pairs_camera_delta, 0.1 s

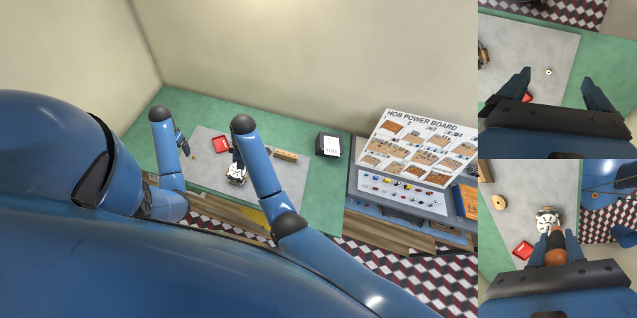R 12 13 780, 0 50 87, -22 85 -49, 30. L -277 -41 884, 0 50 87, -94 -29 16, 94. Base. Head 25 60. Camera 912, 0 -49 -87

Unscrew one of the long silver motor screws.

R: position x=-1 y=-1 z=+0 rotation rx=+0.0 ry=+14.1 rz=+24.8 grip=-6 | L: position x=+0 y=+0 z=+0 | base forward=+0 left=+0 turn_left=+0.0 | head pan=-0.1 tilt=+0.0
